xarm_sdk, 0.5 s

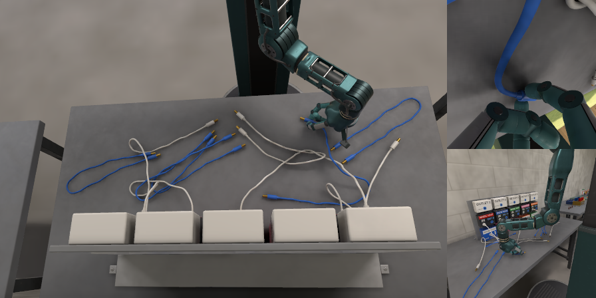R 247 150 772, -22 -56 -80, -29 -74 60, 21, tips 0 29 106, 12 7 153, -11 6 152. Base. Camera 685 -52 1799, -33 -10 -94, 2 99 -11
arm.set_servo_cartesian([246.5, 149.5, 772.2, 143.0, -0.1, -21.1])
arm.set_gripper_position(119)
arm.move_thumb(0.0, 29.5, 106.4)
arm.move_index(12.1, 7.0, 152.7)
arm.move_middle(-10.8, 6.3, 152.1)
base.move(0.0, 0.0, 0.0)

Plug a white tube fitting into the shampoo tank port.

arm.set_servo_cartesian([246.7, 149.5, 772.4, 143.2, -0.1, -21.0])
arm.set_gripper_position(232)
arm.move_thumb(0.0, 29.3, 106.4)
arm.move_index(25.5, 14.8, 150.7)
arm.move_middle(-22.8, 13.2, 150.1)
base.move(-0.1, 0.0, 0.0)
